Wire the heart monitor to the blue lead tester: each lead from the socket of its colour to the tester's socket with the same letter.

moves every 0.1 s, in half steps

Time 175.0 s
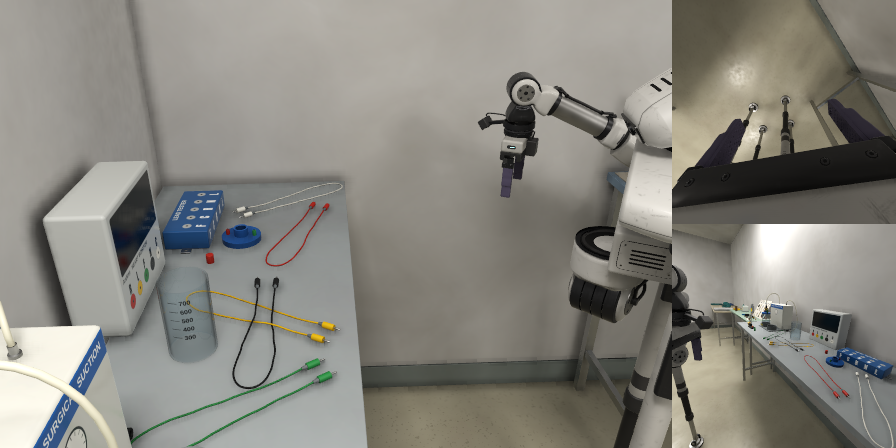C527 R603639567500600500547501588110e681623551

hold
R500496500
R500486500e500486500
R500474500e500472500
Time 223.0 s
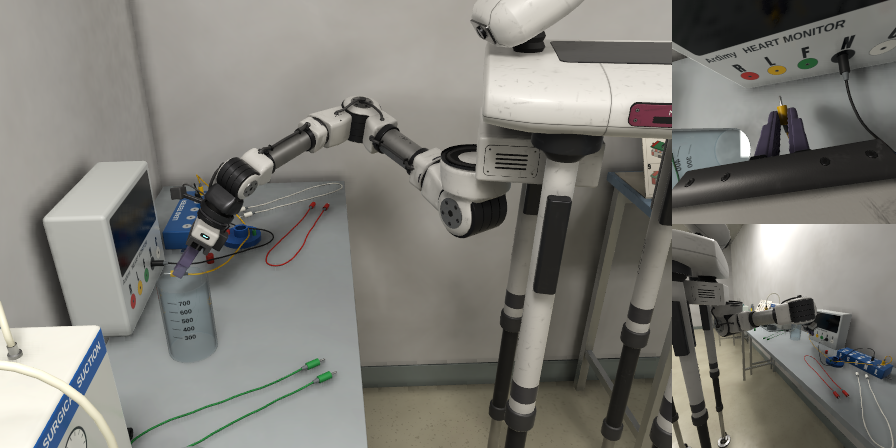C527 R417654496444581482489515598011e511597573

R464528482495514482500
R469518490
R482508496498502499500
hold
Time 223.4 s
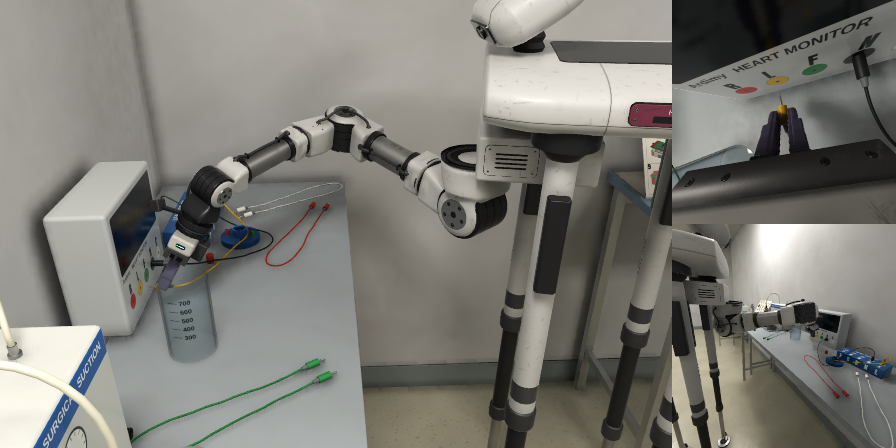C527 R411658493450585484497518598011e504600567

R500500500500500500500
hold
R499500502
R495500502
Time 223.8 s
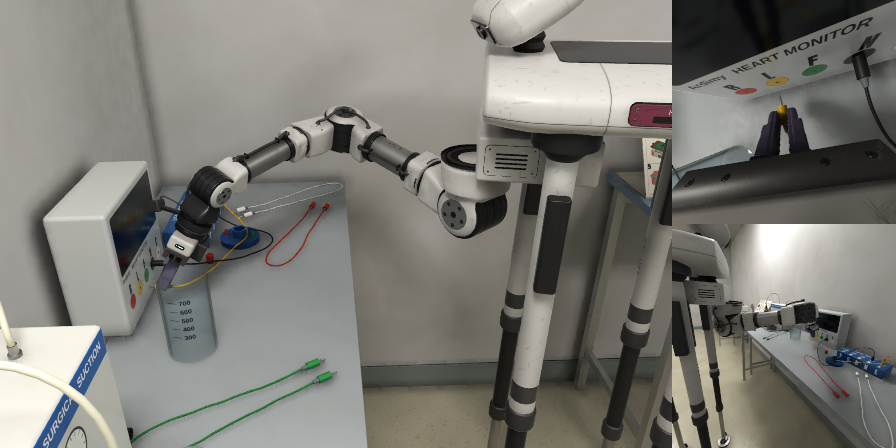C527 R411658493450585484497517598011e504600567

R490502502
R489502499
R489500499e495494493
R489500499
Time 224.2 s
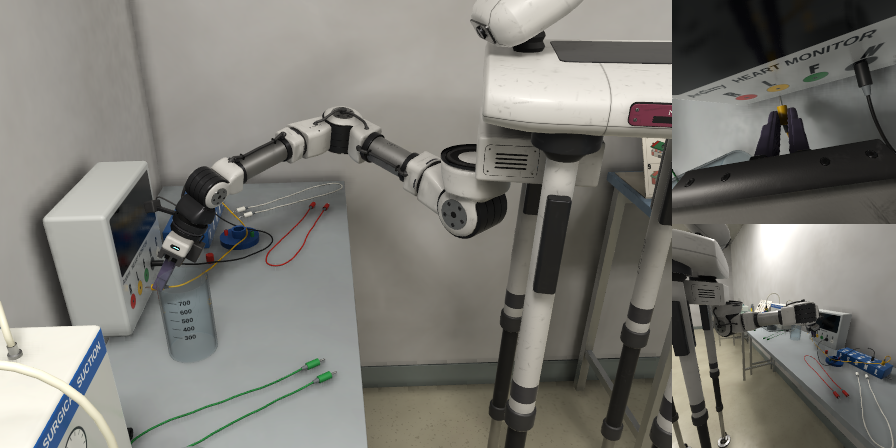C527 R408658493450585484497517598011e503600566

R488500501
R489502499
R489500499
R489498499
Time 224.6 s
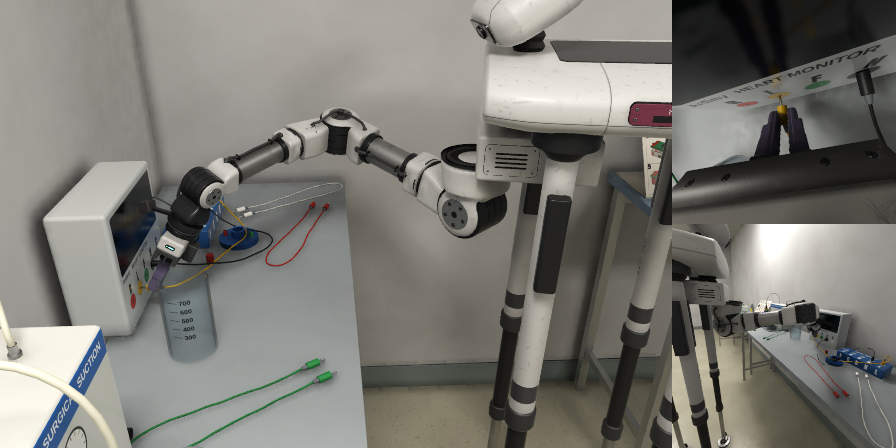C527 R406659493450585484497517598011e501601565

R488498501
R488500501
R487500500
R484500501
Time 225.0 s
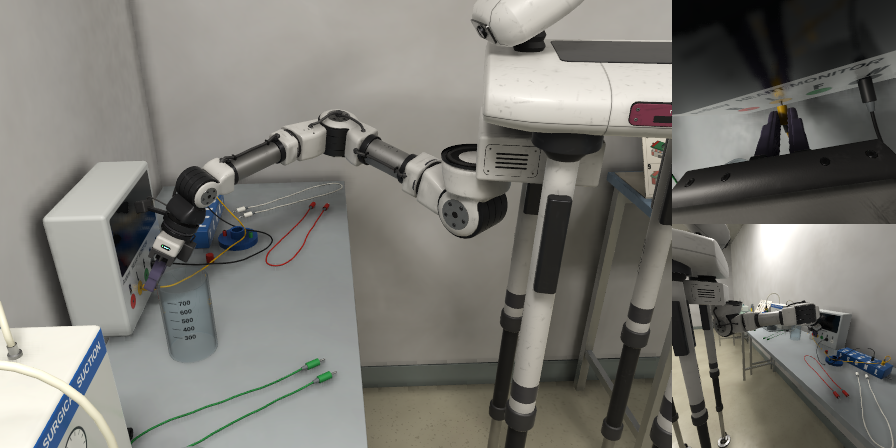C527 R404659493451586483497517598011e500602564

R484500501
R482500500
R478500500
R475500501
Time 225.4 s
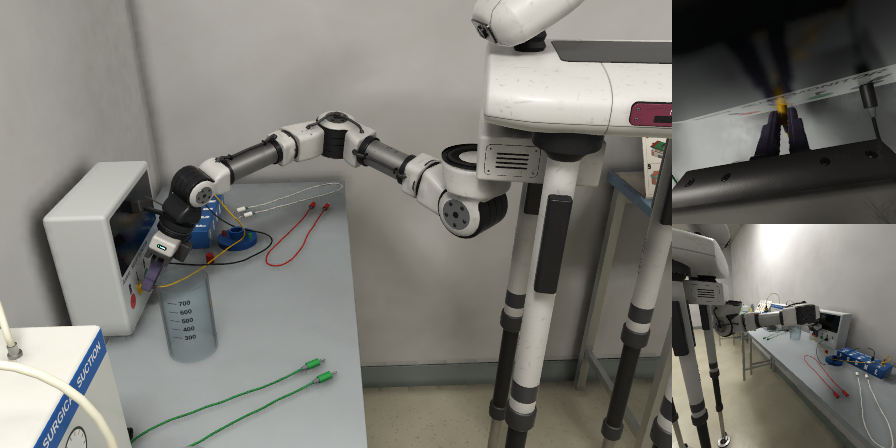C527 R403659493452586484497517598012e499602562

R476500499
R498502499499500502500
R499500502500500504500
hold
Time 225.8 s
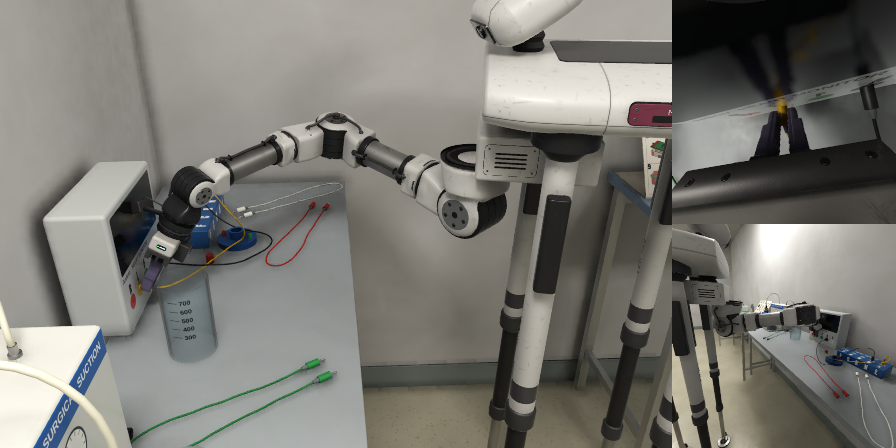C527 R402659493451586484497517598011e499602563

hold
R498500499
hold
R498500499499502502500
R500500500498502504500
R502500501
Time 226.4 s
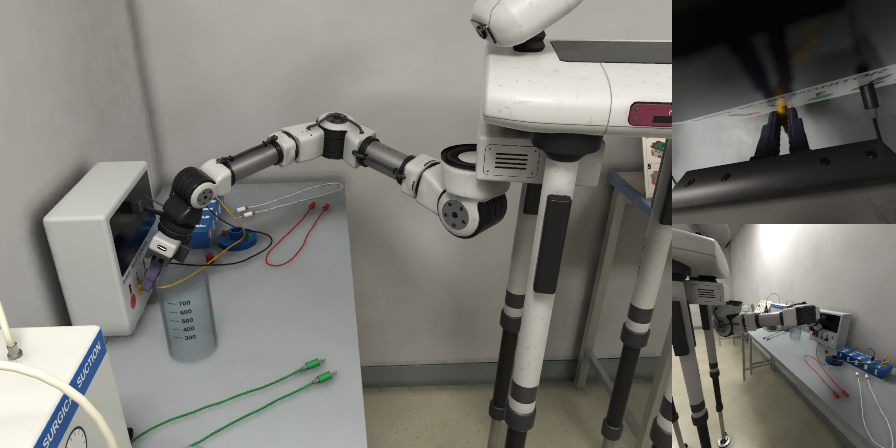C527 R402659493450585483497518598011e499603563

hold
hold
R502498501500500500513
hold
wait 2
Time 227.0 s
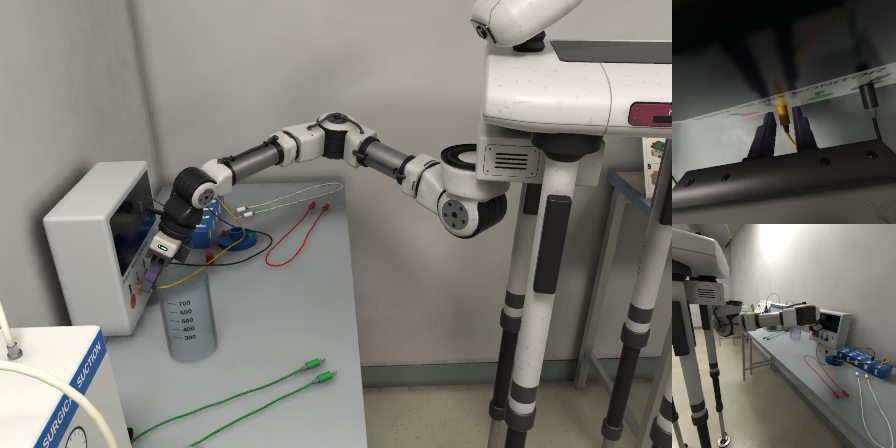C527 R403659493450585483497518598023e499603563

R504494502
R515478505
R526462515504496500510
R535458542512486503500e541468531
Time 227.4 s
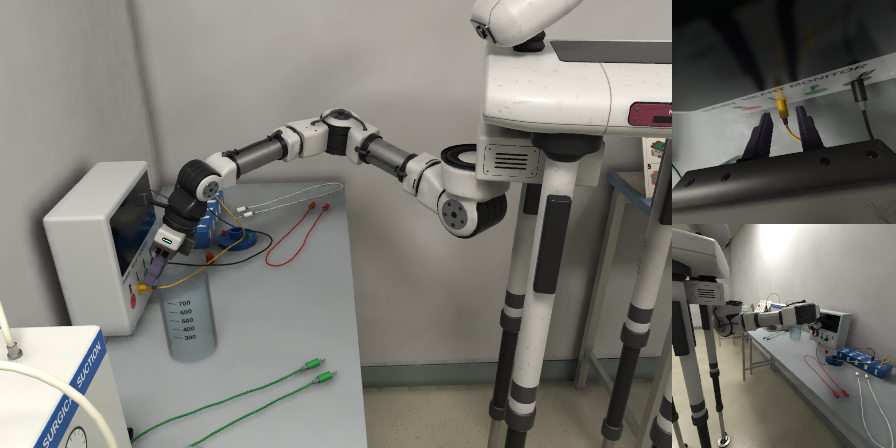C527 R406654495450585484496517599034e502600565

R537466569519474507500e558474546
R534486594522468509500e569492556
R529500610521466508500e572506557
R526504615515472505500e575516556
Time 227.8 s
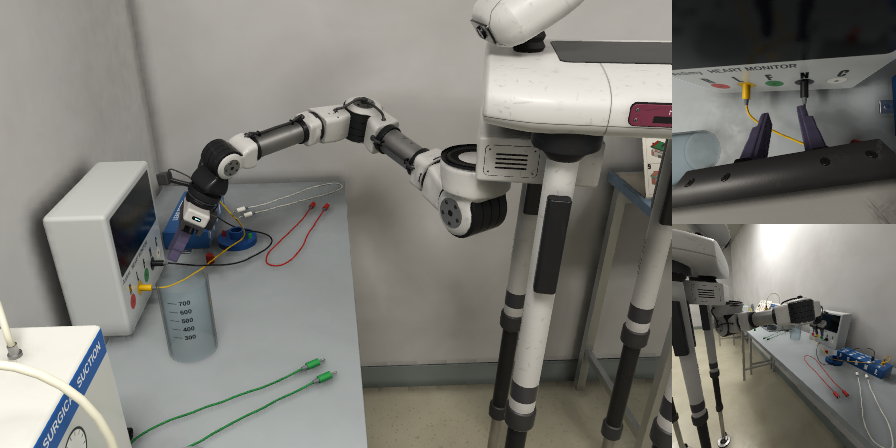C527 R413650514448584485474501597034e516598577

R528506616510480503500e573522551
R528506616506488501500e568522542
R528504616504492497500e565522536
R528506616502492496500e558526531
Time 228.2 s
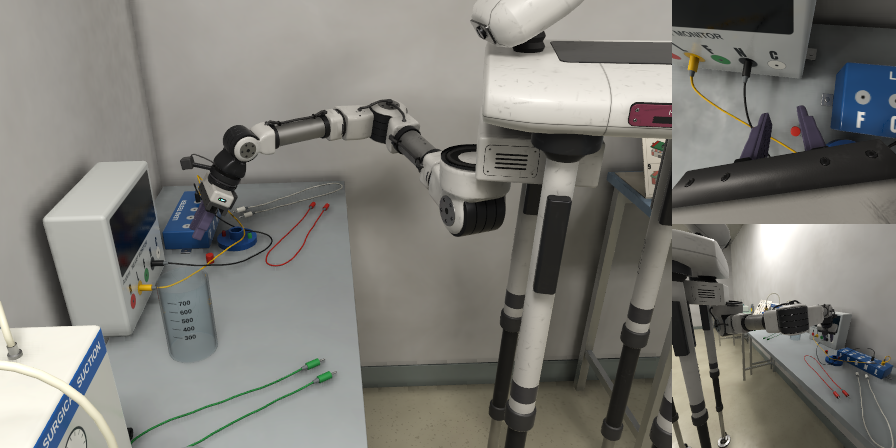C527 R419651539449585484464496593034e531602586

R528508616502492496500e552526525
R528508616502492496500e548526521
R529508614502492496500e545526517
R529512614499490497500e540530515
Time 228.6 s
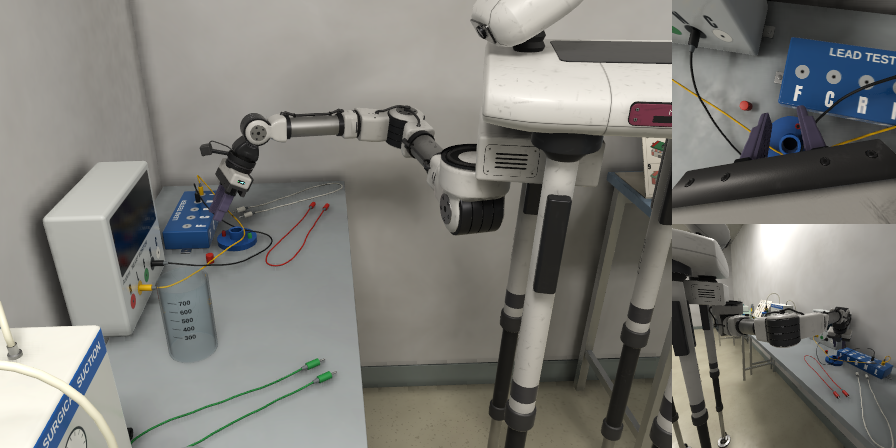C527 R425653565452586482458496591034e542608591

R527514613499490497500e532530511
R527518613499488497500e521532508
R528518612498488499500e515530505
R526518606498488499500e508526502
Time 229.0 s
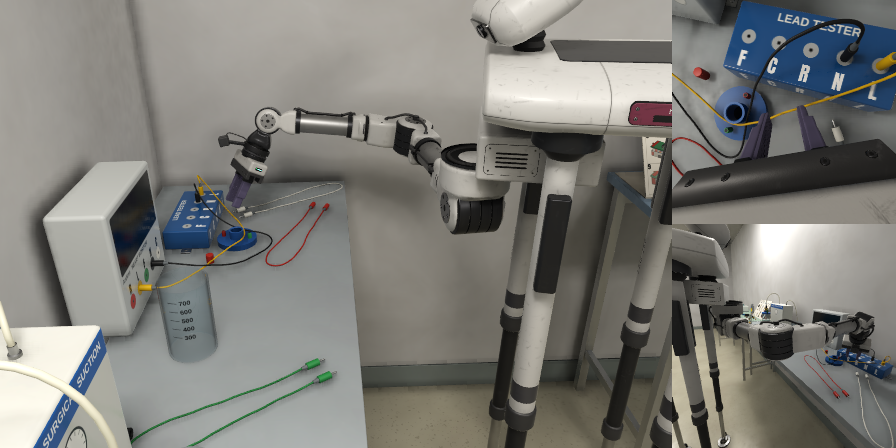C527 R431656589455586476450498587034e547615593

R523518598498488499500e494522499
R520516583500488500500e487516498
R517514566499490502500e487514498
R511510550500494500500e488506497
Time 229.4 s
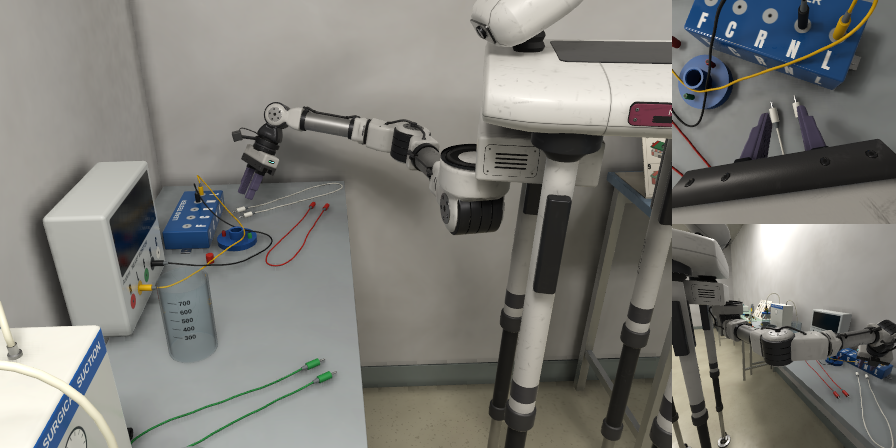C527 R436659608457586471443499582034e545619593

R508508535500496500500
R504504515500498500500
hold
hold
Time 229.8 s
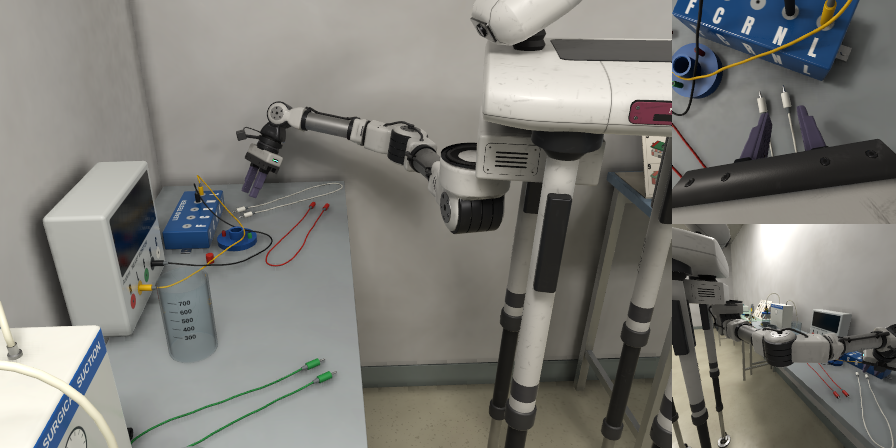C527 R437661612458586470441499581034e544620593

R490510497501500498500
R482524496
R479532492501500498500
R482532491501500498500
